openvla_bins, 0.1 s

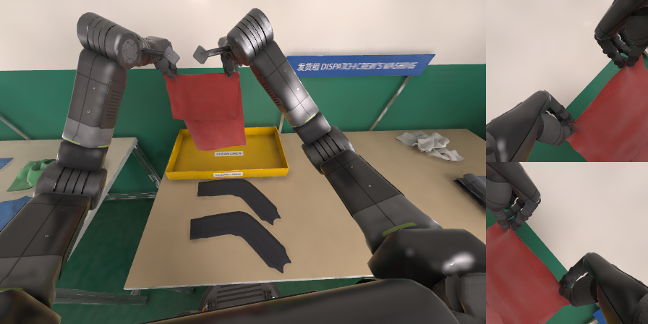R -46 -298 528, -5 20 98, -34 -92 17, 0, tips 16 38 125, 22 51 126, 5 52 126, -13 47 121, -27 49 109. L -226 -286 518, -5 19 98, -17 97 -20, 0, tips 16 -37 124, 21 -51 126, 5 -50 125, -13 -47 122, -28 -49 109. Base. Head -8 48. Camera 653, 0 -66 -75

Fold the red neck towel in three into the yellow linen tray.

121 132 126 130 129 129 0 128 128 128 128 128 128 128 128 128 128 128 128 128 128 128 121 131 127 129 129 130 0 128 128 128 128 128 128 128 128 128 128 128 128 128 128 128 128 128 128 128 128
